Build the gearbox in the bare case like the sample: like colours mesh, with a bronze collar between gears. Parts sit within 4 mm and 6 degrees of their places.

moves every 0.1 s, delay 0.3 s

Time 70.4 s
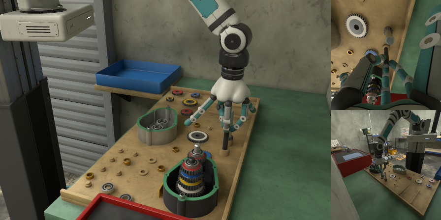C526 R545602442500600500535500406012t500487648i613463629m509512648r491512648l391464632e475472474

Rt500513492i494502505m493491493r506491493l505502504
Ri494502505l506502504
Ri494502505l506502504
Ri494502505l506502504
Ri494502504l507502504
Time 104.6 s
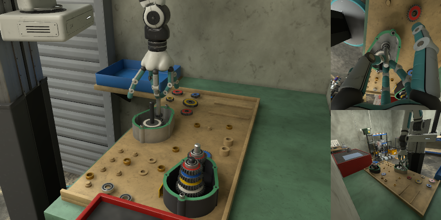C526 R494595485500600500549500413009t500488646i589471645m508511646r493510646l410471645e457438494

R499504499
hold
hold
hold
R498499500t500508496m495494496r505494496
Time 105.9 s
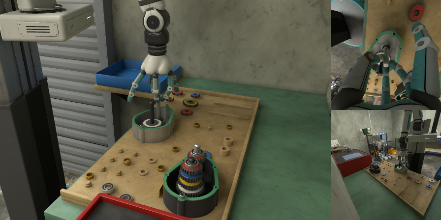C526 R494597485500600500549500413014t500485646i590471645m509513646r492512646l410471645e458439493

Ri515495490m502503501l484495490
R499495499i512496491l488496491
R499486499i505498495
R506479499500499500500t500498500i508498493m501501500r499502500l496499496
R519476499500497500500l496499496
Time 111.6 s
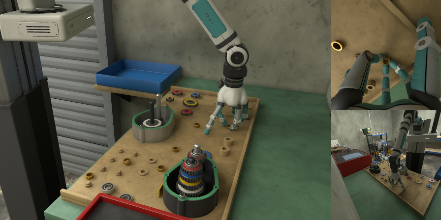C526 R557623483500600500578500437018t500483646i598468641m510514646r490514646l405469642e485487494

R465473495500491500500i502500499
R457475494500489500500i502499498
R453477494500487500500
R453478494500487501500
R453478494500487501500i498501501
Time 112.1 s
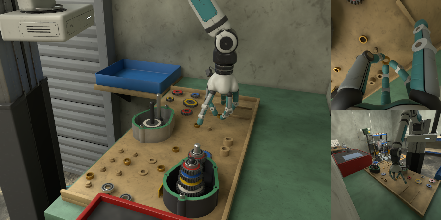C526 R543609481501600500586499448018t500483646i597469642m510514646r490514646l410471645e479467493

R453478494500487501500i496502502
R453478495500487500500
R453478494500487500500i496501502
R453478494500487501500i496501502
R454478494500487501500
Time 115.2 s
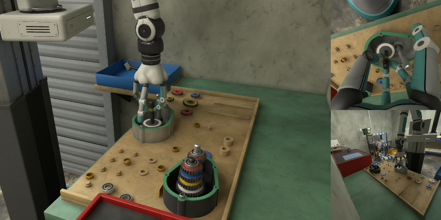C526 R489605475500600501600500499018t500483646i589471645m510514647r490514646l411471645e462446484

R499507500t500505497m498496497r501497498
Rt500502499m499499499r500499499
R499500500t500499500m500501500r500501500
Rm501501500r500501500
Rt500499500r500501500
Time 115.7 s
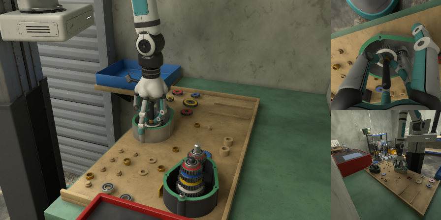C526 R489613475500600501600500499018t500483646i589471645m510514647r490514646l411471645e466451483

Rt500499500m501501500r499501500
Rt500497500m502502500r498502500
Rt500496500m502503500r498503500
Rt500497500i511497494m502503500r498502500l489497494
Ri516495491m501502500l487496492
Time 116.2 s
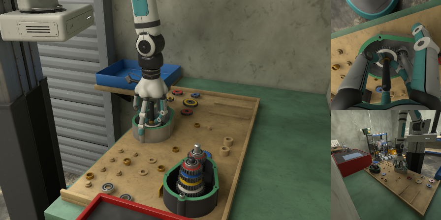C526 R489613475500600501600500499022t500481647i589471645m511515647r490516646l411471645e466451483

Ri516495491l484495489
Ri514495490l487496491
Ri509497492l489496491
Rl493498495
Ri504499497l496499496
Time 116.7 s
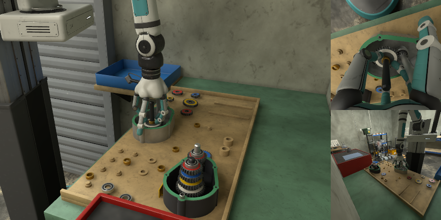C526 R489613475500600501600500499028t500478647i605466636m513518647r487518646l397467637e466451483

R499498500
R499491500
R499481500
R499469500
R499461499t500499500r499501501
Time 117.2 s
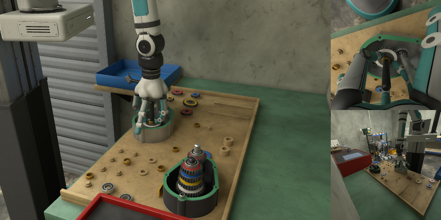C526 R489612475500600501600500499028t500478647i612464629m513518647r487518646l388464630e465450483

R498457496500503500500
R496458491500506500500r499501500
R494473483500511501500
R491490477500516501500
R491499474500518500500
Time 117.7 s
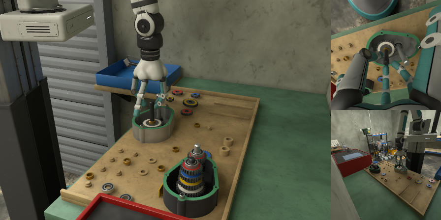C526 R489593474500600501600500496030t500477647i613464629m513518647r487518647l388464629e451435487

R490500474500519500500
R490501475500519500500
R490501475499518500500
R490501475499518500500
R490502475500518500500
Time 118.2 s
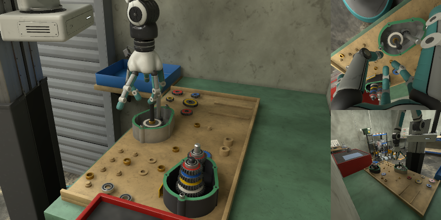C526 R484589461500600501594500465030t500477647i613464629m513518647r486519646l388464629e447434481

R489505475500518500500
R490507475499518500500
R490509475499518500500
R490510476500518500500
R490511476500518500500
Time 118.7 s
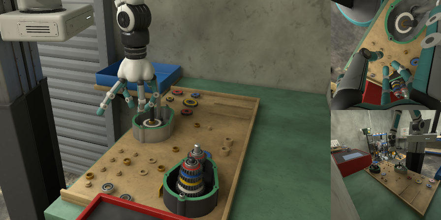C526 R480591447500600501576500436030t500477647i613464629m513518647r486519646l388464629e445437472

R491511476500518500500
R491513478499516500500
R492514481499514500500
R494515488500510500500
R497515494500505500500
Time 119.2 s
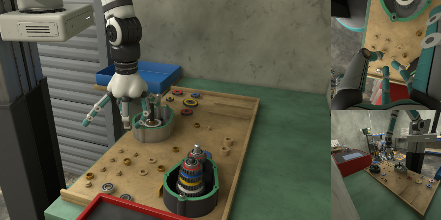C526 R475597433500600501550501413030t500477647i613464629m513518647r486519646l388464629e445443462

R498511498
R499506500
R499502501
hold
hold
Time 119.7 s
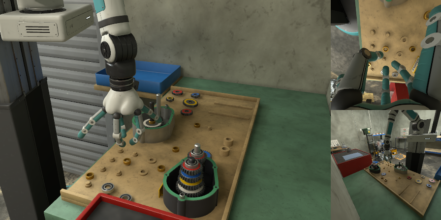C526 R473605428500600501539501408030t500477647i613464629m513518647r486519646l388464629e446449457

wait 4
R499499501
hold
hold
R499508501500502500500
R499516501500504500500
R499519501500504500500
R499518501499503500500
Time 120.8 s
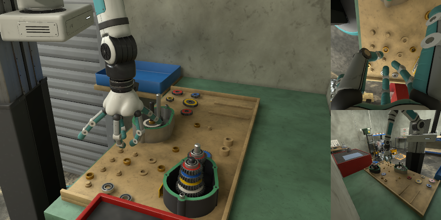C526 R473606429500600501539500408030t500477647i613464629m513518647r486519646l388464629e447450457

R499518501499504500500
R499518502500504500500
R499516502
R499513501
R499510500
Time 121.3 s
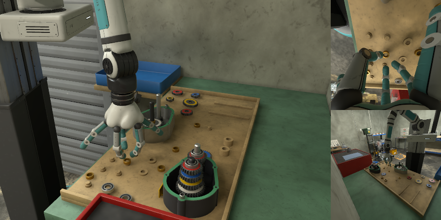C526 R473616429500600500532500405030t500477647i613464629m513518647r486519646l388464629e451458453

R499506500
R499503501
hold
hold
Rt500502500m499498500r501499500
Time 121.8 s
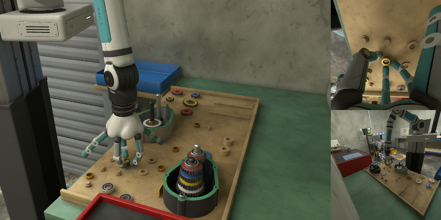C526 R473622429500600500531501405030t500477647i613464629m513518647r486519646l388464629e453462451

Rt500505500m497495500r503496500
Rt500505500
Rt500505500m496495500r503496500
Rt500505500m496495500r503496500
Rt500502500m499499499r503496500
Rt500502499m498498499r500499500
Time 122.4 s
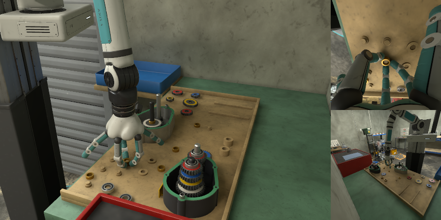C526 R473623429500600500531500405021t500481647i613464629m511514647r489515647l388464629e453463451

Rt500505497i498500501m497495497r502497498l501500501
Rt500507496i494502505m496494497r503496497l503501503
Rt500506497i494502505r503497497l504501504
R499499500i494502505m497495497l506502505
Ri494502505l506502505
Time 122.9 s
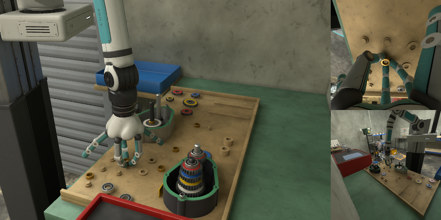C526 R473623429500600500531500405018t500483647i610464631m510513647r490514647l388464630e453462451

Ri494502505l506502505
Ri494502504l506502505
Ri495502504l506502504
R499498501
R499492501i497501502l504501502
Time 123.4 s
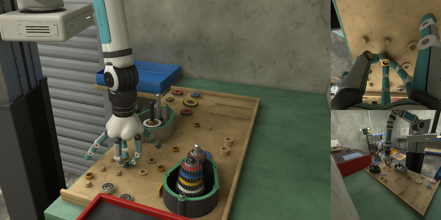C526 R473623429500600500531500405017t500483647i602467638m509513647r490514646l396466637e453463451

R500485502i499500500l503501502
R502478509500503500500
R506474518500506500500i499500500
R510472528500509500500
R513472535500511500500
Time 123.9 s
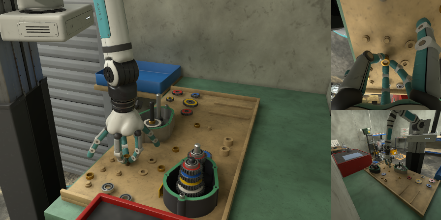C526 R474617431500600500529500404017t500483647i598468641m509513647r490514646l403468641e452457454

R514473537500512500500
R514473538500512500500t500506497i499501501m496495497r504497498l502500501
R514473538501512500500t500507497i497501502m496494497l503501502
R514473537501513500500i495502503r504496498l504501502
R514474537501513500500i495501503l504502502
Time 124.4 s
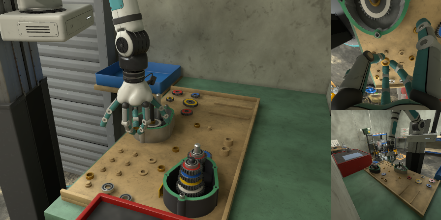C526 R481602449500600500509500400017t500483647i597469641m509513647r490514646l403469641e452444470

R514475538501512500500i496501502m496493496l504501502
R515478540500513500500i497501501r504496497l503501502
R516482541500514500500
R515487538501513500500
R512492532501511499500
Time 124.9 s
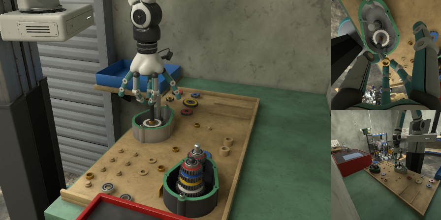C526 R489589470499600500485500401017t500483647i591471645m510513647r490514646l409470644e449434487

R507501521501507500500
R503508510501503500500
R501508503
R500504500
R499501499
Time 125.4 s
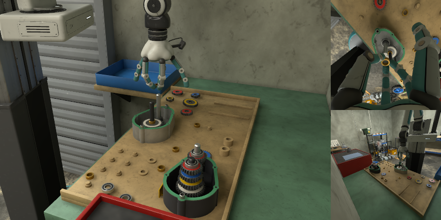C526 R495587485499600500469500405017t500483647i590471645m510513647r490514646l410471645e451433495

hold
hold
R499500500
hold
hold
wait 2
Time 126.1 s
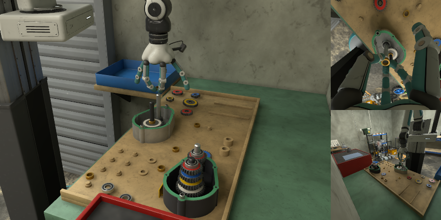C526 R495588485500600501469501405017t500483647i590471645m510513647r490514646l410471645e452434495

R499499499
R499499498
hold
R499500499500501500500
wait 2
R498500500500499499500
R498502500500499497500
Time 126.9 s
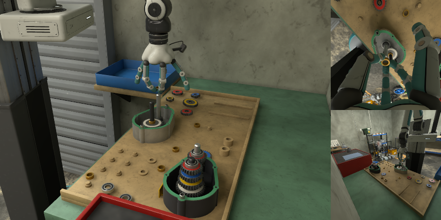C526 R495589485499600501468501405017t500483647i590471645m510513647r490514646l410471645e452434495

R498503499500500497500
R498503499500500497500t500507496i499500501m495494496r504497498
R499504500
R499506500
R499507500
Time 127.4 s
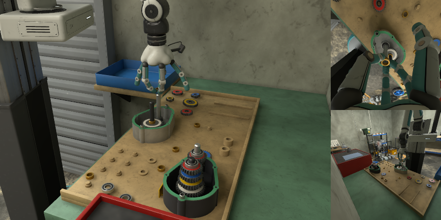C526 R495590485503600501469502405017t500483647i590471645m510513647r490514646l410471645e452434494

R499506500
R499506499
R499508499
R499513500
R499518500
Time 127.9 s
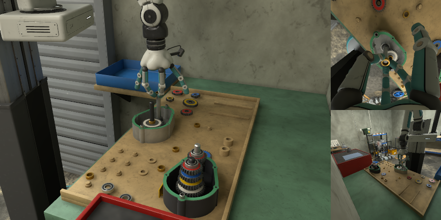C526 R495594485504600501469502405017t500484646i589471646m509513647r490514646l410471645e455437494

R499524499
R499529499
R499527500
R499521500
R499514500
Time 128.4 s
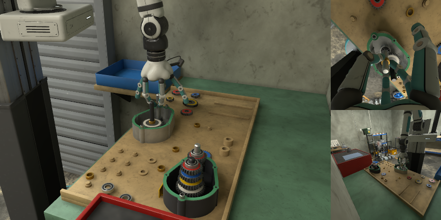C526 R494605485504600501469502405017t500484646i589471646m509513647r490514646l410471645e464445491

R499508499t500505497m497495497r503497498
Rt500502499m499498499r501499499
Rt500499500m500501500r500501500
R499499500m500501500
Rt500499500m500501500r499501500
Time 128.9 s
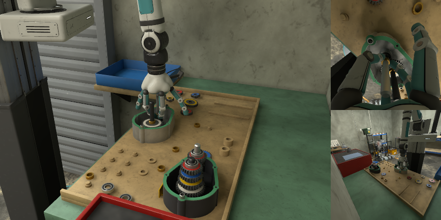C526 R495613485504600501469502405018t500483646i589471646m510513647r490514646l410471645e469451490

Rm501501500r499501500
Rt500497500m502502500r498503500
Rt500496500i508497496m503504499r498503500l492498496
Ri513496492l487496492
Ri513496492l484495489
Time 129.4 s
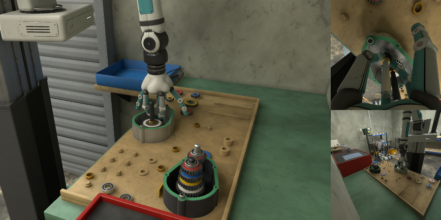C526 R495613485504600501469502405022t500481647i589471646m511515648r489516647l410471645e468451490

Ri513496491m501501500l487495490
Ri511496491l490496492
Ri510497492l493498494
hold
Rl497499498
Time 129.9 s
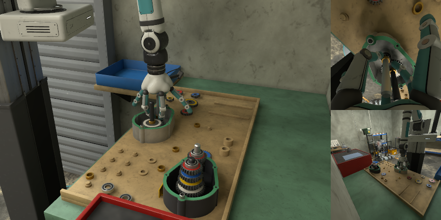C526 R495613485504600501469502405029t500478647i606465635m513519647r487518647l392465633e468451490

R499498500
R499490500i501500499
R499480499
R499468499
R499460501t500498500m501501500r499501500
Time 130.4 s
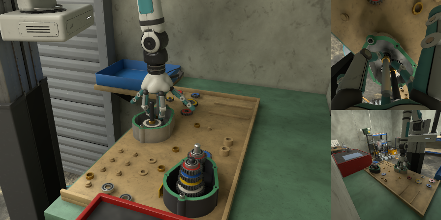C526 R495611485504600501469502405029t500478647i612464630m513519647r487518647l388463630e467450491

R500455507t500495500m503504500r497504500
R502457515t500493500m504506500r495506500
R505475530500500501500r496505500
R508497543
R510512548500499501500m501501500
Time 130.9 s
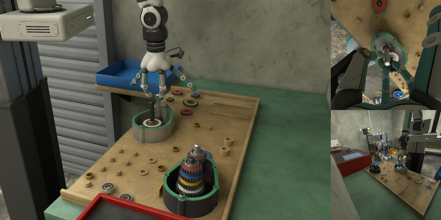C526 R495590488504600501469502405036t500473647i613464629m515521647r485521646l388464630e453434496

R509518548500499501500
R508520548501499501500
R508520548
R508519547500500501500
R508519546
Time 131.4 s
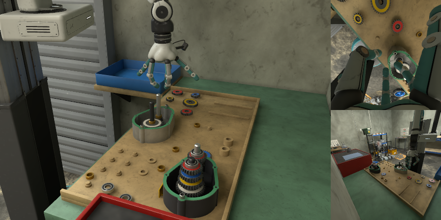C526 R500596514502600500470500405043t500470647i613464629m517524647r482524647l388464630e459439511

R508521543501499500500
R506522537501499500500
R504520524
R502517512
R500511503
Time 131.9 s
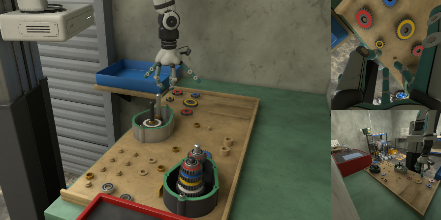C526 R504607538500600499471499404043t500470647i613464629m517524647r482524647l388464630e467450528

R499506500
R499502499
hold
hold
hold
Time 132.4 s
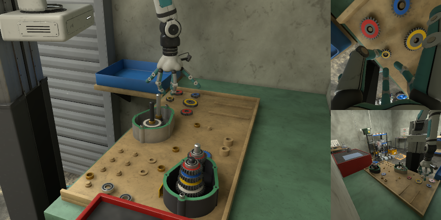C526 R505613542500600500471500404043t500470647i613464629m517524647r482524647l388463630e470455531

hold
R499504499
R499509500
R499511500
R499511500
R499512499
R498512499
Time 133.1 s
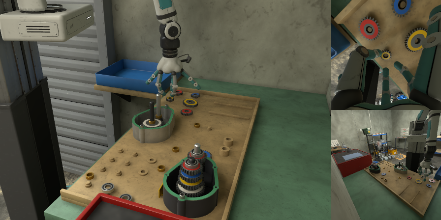C526 R505616542500600500471500404043t500470647i613464629m517524647r482524647l388463630e472458531

R499510499
R499507499
R499503499
hold
Rt500502500m499498500r501499500
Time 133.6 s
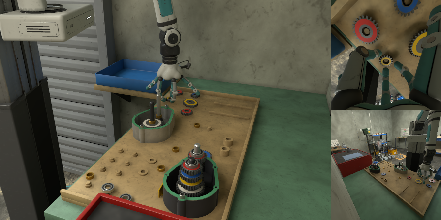C526 R505623542500600500471500404043t500470647i613464629m517524647r482524647l388463630e475463532

Rt500506500m497496500r503496500
hold
Rt500506500m497496500r503496500
Rt500506500m497496500r503496500
Rt500501500m499498500r503496500
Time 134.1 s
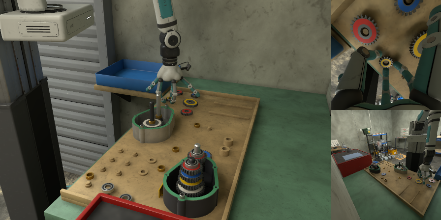C526 R505623542500600500471500404036t500475647i613464629m515521647r484522647l388463630e475463532

Rt500503498m499498499r501499499
Rt500506496i497501503m497495497r502496497l501500500
Rt500509496i494502505m496494497r503495497l504502504
Rm496494497l507503506
Ri494502505l506502505
Ri494502505l506502504
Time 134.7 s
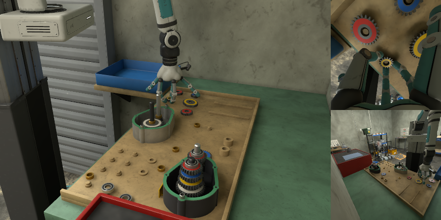C526 R505623542500600500471500404031t500477647i612464630m514520647r486520646l390464632e475463532

Ri494502505l505502504
R499498499i494502504l505501503
R499491499i494502504l505502503
R499482498i493502504l503501502
R498471493i493502504m497493497l504501502
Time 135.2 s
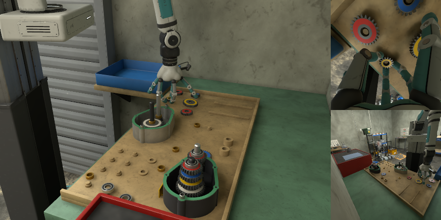C526 R505623542500600500471500404031t500478647i603467638m514520647r486519646l399467639e475463532

R496465486i493502504l504501502
R494466472500499501500i493502504l503501502
R492470460500498501500l503501502
R491474454
R490476452500499500500l501500500
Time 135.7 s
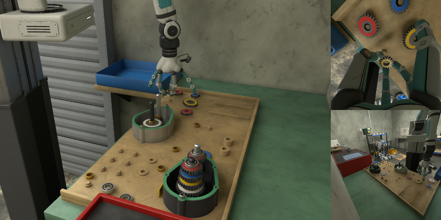C526 R504610537501600500471500404031t500478647i593470643m514520647r486519646l405469643e468451526

R489476452500498500500
R489476452
R490476453499499500500m497493497l502501501
R490477453499499500500
R490480454499498500500
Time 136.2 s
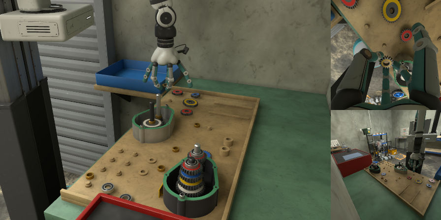C526 R499596512500600501474501403031t500478647i589471645m514520647r486519646l407470644e459438508

R491484458
R494494470
R496504482500499501500
R498507492
R499505497499500500500
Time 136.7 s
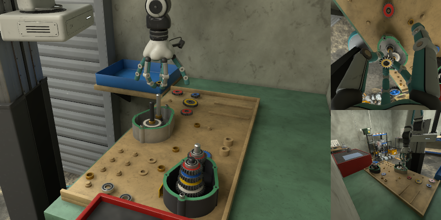C526 R495586488501600500476501403031t500478647i589471645m514520647r486519646l409471645e450432497

R499502500
hold
R499500500
hold
hold
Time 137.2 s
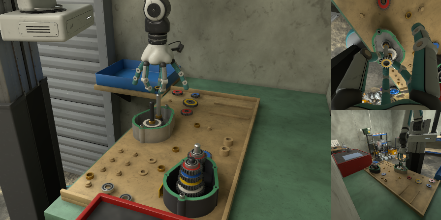C526 R494589485500600500477500403031t500478647i589471645m514520647r486519646l409471645e452434495

hold
R499501500500500499500
R499504500499500499500
R499506500
R499507500
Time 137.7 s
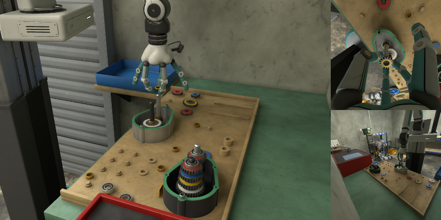C526 R494589485500600500477500403031t500478647i589471645m514520647r486519646l409471645e453434495

R499507499
R499506499
R499506499
R499507500
R499512500
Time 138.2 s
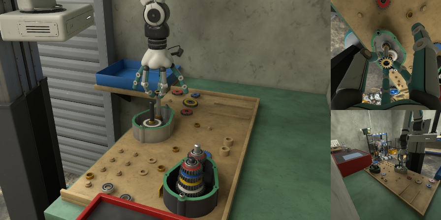C526 R494594485501600499477499403031t500478647i589471645m514520647r486519646l409471645e456437495

R499518500
R499523500
R499526500500500499500
R499524499
R499520499
